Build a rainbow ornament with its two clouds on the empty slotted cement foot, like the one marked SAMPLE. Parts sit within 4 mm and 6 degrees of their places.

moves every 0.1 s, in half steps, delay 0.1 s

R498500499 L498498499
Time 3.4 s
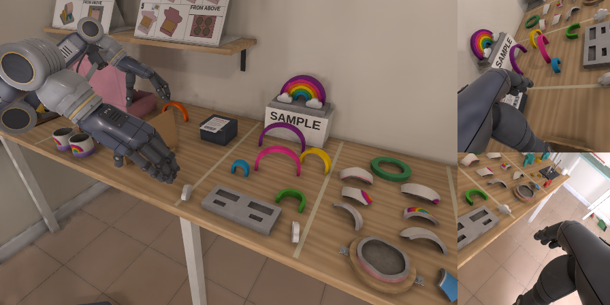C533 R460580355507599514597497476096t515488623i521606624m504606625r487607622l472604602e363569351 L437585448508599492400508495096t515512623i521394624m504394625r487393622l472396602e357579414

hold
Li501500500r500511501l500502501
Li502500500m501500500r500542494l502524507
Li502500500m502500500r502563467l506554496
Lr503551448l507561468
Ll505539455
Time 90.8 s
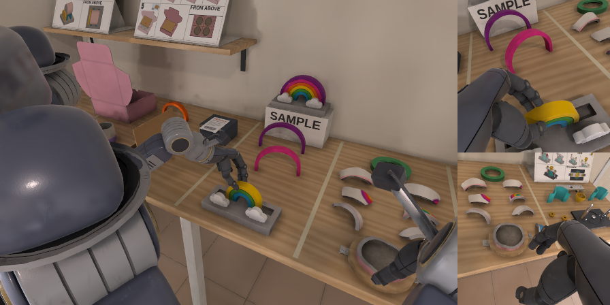C533 R562595309485593534592500540059t515510624i523583625m506583625r490540566l478539559e503598239 L507626397538590479450501414018t515471624i524438625m506438625r490457555l478458551e411626373

L497500501
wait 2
E508499
E531498
E564496
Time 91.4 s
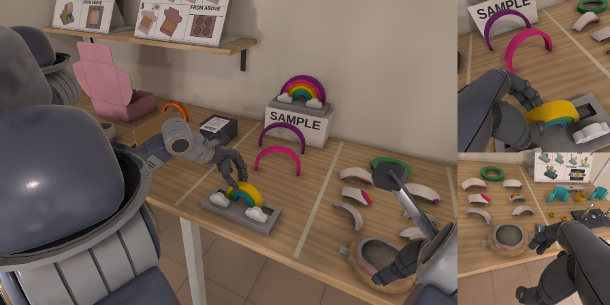C533 R562595309485593534592500540059t515510624i523583625m506583625r490540566l478539559e503598239 L507626397538590479450501414018t515471624i524438625m506438625r490457555l478458551e411626373

E596493
E618492
E623491
E611492
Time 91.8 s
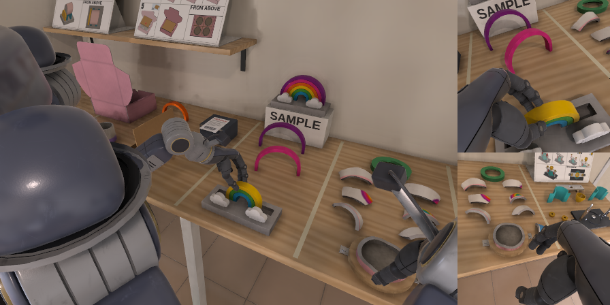C533 R562595309485593534592500540059t515510624i523583625m506583625r490540566l478539559e503598239 L507626397538590479450501414018t515471624i524438625m506438625r490457555l478458551e411626373

E584494
hold
hold
hold
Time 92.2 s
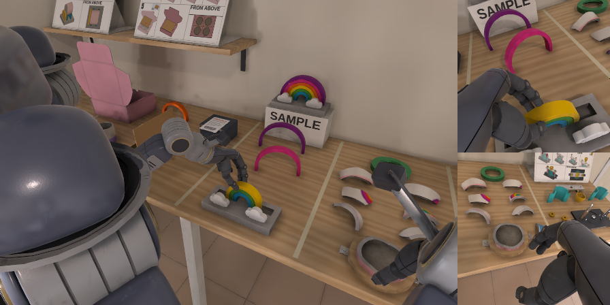C533 R562595309485593534592500540059t515510624i523583625m506583625r490540566l478539559e503598239 L507626397538590479450501414018t515471624i524438625m506438625r490457555l478458551e411626373

hold
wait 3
Lt501482495i498510497m500509497
Lt500496499i499502499m500502499
Lt500501500i500499500m500499500
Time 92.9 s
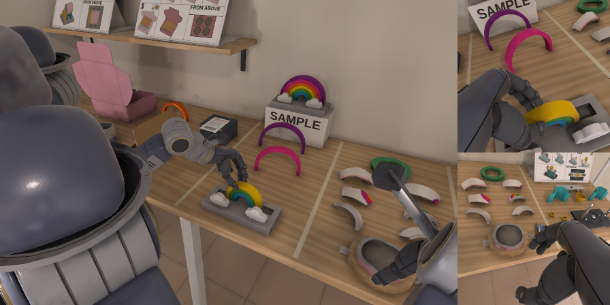C533 R562595309485593534592500540059t515510624i523583625m506583625r490540566l478539559e503598239 L507626397538590479450501414019t514472624i524438625m506438626r490457555l478458551e411626373

Lt500502500i500497500m500497500
Lt500503500i500496500m500497500
Lt500504500i500494500m500494500r500501501l500500501
Lt500512500i500487500m500487500r500502504l500502504
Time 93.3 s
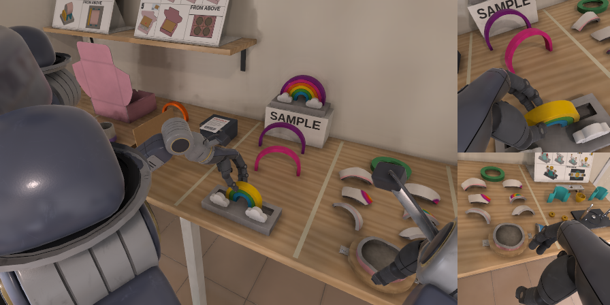C533 R562595309485593534592500540059t515510624i523583625m506583625r490540566l478539559e503598239 L507626397538590479450501414025t514475624i524434625m506435626r490457556l478458551e411626373

Lt501515500i500483500m500483500l500501503
Li500487500r500502506l501502505
Lt500506500r500501504l500500503
Ll500500503
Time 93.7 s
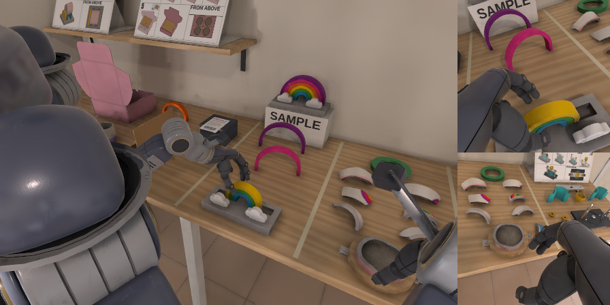C533 R562595309485593534592500540059t515510624i523583625m506583625r490540566l478539559e503598239 L507626397538590479450501414055t515488624i524418626m506419626r490459560l478460555e411626373

Lr500500502l500500502
Lr500500502
Lr500500502
Lr500500502l501500501
hold
L496496502
L491484504l500501501
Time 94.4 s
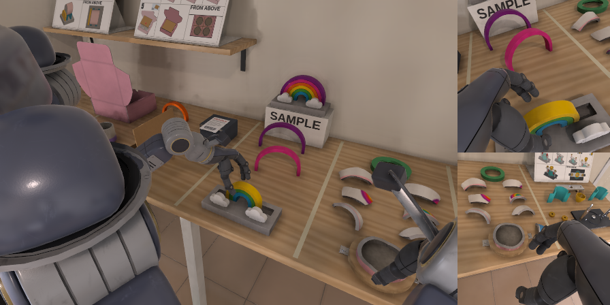C533 R562595309485593534592500540059t515510624i523583625m506583625r490540566l478539559e503598239 L507626397538590479450501414058t515490624i524417626m506417626r490460565l479460559e411626373

L488470512
L493460527499500503500
L503456549498502510500
L515460577494502516500
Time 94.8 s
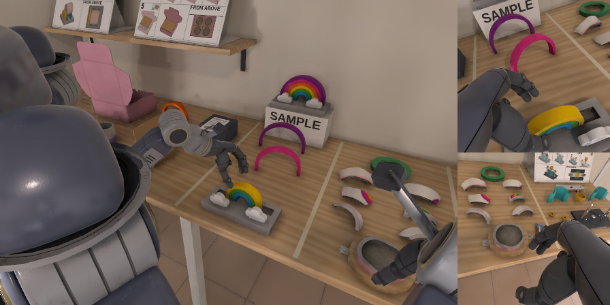C533 R562595309485593534592500540059t515510624i523583625m506583625r490540566l478539559e503598239 L506619402536591478450499414058t515490624i524417626m506417626r490460566l479461560e421625375

L525464594491502519500
L526468600489504520500
L521470605489504520500
L517472606490504522500
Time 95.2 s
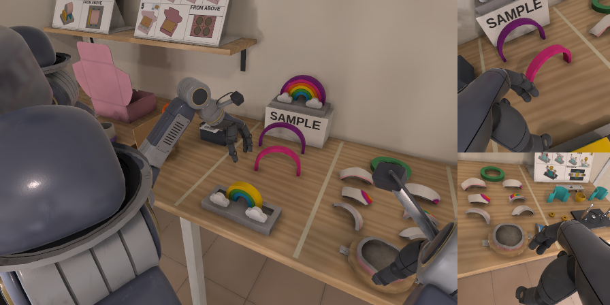C533 R562595309485593534592500540059t515510624i523583625m506583625r490540566l478539559e503598239 L511612422521593471448485416058t515490624i524417626m506417626r490460566l479461560e446616386

L513474606488504523500
L505478608488502523500
L496482607488502521500
L482486605486502522500
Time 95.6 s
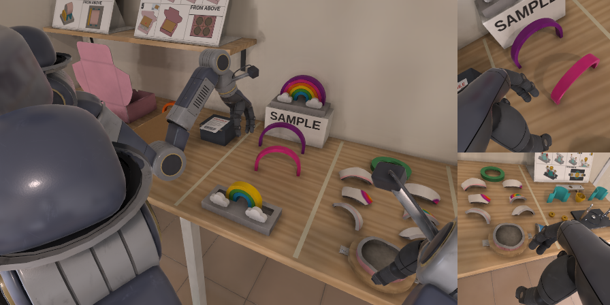C533 R562595309485593534592500540059t515510624i523583625m506583625r490540566l478539559e503598239 L513606446503592461450468420058t515490624i524417626m506417626r490460566l479461560e460599404

L465490602488502523500
L445496593489502520500
L432500583490502518500
L422504575494500516500
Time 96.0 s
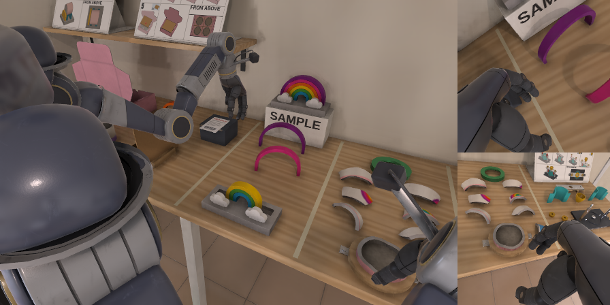C533 R562595309485593534592500540059t515510624i523583625m506583625r490540566l478539559e503598239 L503605467487586451455451425058t515490624i524417626m506417626r490460566l479461560e459586421

L417506568499500513500
L414506563502500510500
L414506563505500506500
L415506565509500505500
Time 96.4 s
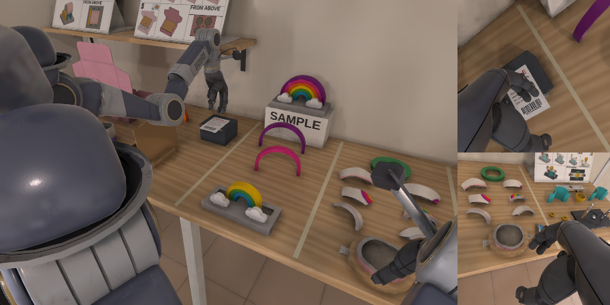C533 R562595309485593534592500540059t515510624i523583625m506583625r490540566l478539559e503598239 L487606481480584450460446426058t515490624i524417626m506417626r490460566l479461560e453583428

L416506567513500505500
L419504569519500503500
L425504571521502502500
L429502576524502500500
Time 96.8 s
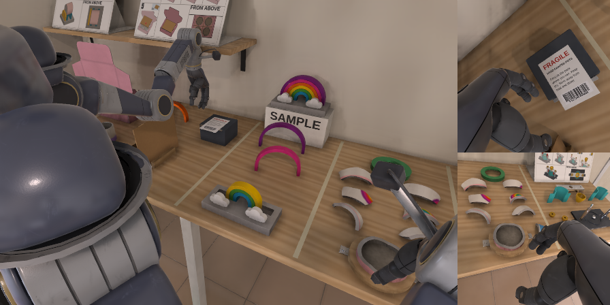C533 R562595309485593534592500540059t515510624i523583625m506583625r490540566l478539559e503598239 L468607497477588458461452421058t515490624i524417626m506417626r490460566l479461560e444582434

L433502579526500499500
L436502582528500498500
L439504585531502497500
L442506586534502498500
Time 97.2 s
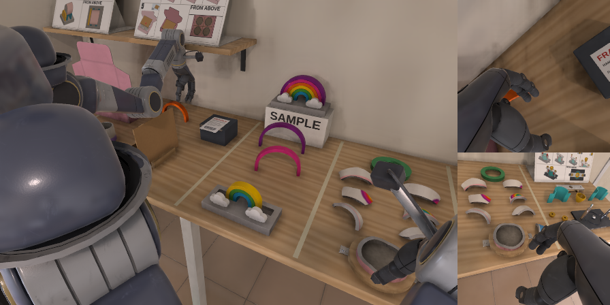C533 R562595309485593534592500540059t515510624i523583625m506583625r490540566l478539559e503598239 L453608515477594475461468414058t515490624i524417626m506417626r490460566l479461560e435581438

L448510585534500498500
L459514580532500499500
L471518568528500498500
L488522547522502499500
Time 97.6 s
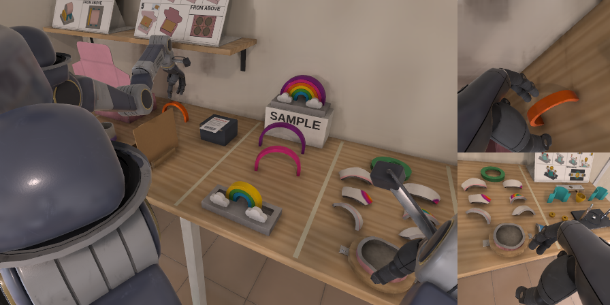C533 R562595309485593534592500540059t515510624i523583625m506583625r490540566l478539559e503598239 L442611535478598499460490409058t515490624i524417626m506417626r490460566l479461560e428581441

L501522526515502500500
L504514509
hold
hold
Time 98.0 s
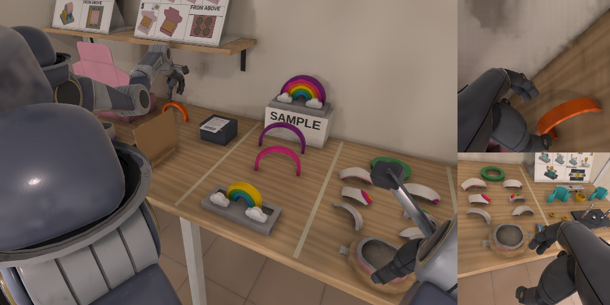C533 R562595309485593534592500540059t515510624i523583625m506583625r490540566l478539559e503598239 L440615543478597510459500409058t515490624i524417626m506417626r490460566l479461560e427581441

hold
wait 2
L503498497
hold
hold
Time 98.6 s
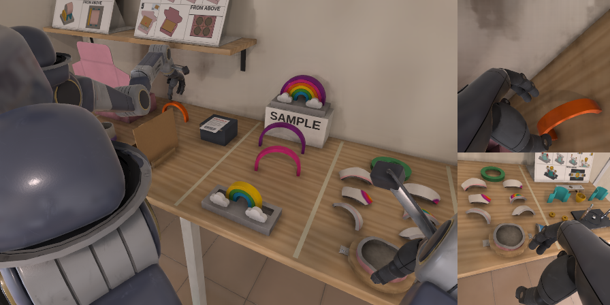C533 R562595309485593534592500540059t515510624i523583625m506583625r490540566l478539559e503598239 L441615543478597510459500409058t515490624i524417626m506417626r490460566l479461560e427582441

hold
L494510501500498500500t500494500i500506500m500506500
L490526502t500488500i500512500m500512500
L488534503t500488500i500512500m500512500
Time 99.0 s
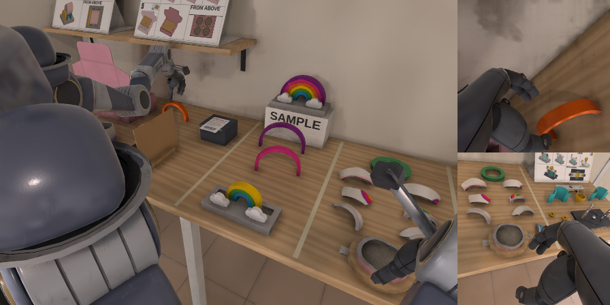C533 R562595309485593534592500540059t515510624i523583625m506583625r490540566l478539559e503598239 L441616543478597510459500409056t515489624i524418626m506418626r490460566l479461560e427582441

L489534505t500489500i500513500m500513500
L492530501t500490500i500513500m500513500
L494520501t500490500i500506500m500508500
L496510500t500491500i500506500m500506500
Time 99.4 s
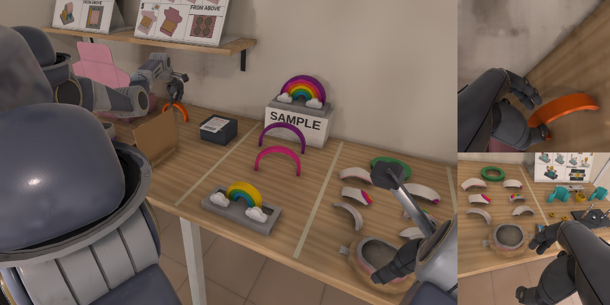C533 R562595309485593534592500540059t515510624i523583625m506583625r490540566l478539559e503598239 L439625544478597509460500409022t515474625i524436626m506436626r490460566l479461560e425583441

Lt501492497i499505498m500504497l500500499
Lt503478492i498513495m499512494r500500497l501500498
Lt504468486i497517493m499516491l501500497
Lt504467486m499515493r500500497
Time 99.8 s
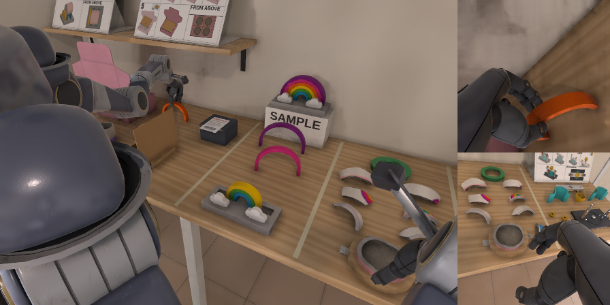C533 R562595309485593534592500540059t515510624i523583625m506583625r490540566l478539559e503598239 L438625544478597510460500409019t515473624i524438625m506438625r490460565l479461559e425583441

Lt504465484i497517493m499516492r500500497l501500497
hold
Lt504467485r500500497l500500498
Lt504468486r499500497l500500498
L499498498t504469487i498516494m499515493l500500498
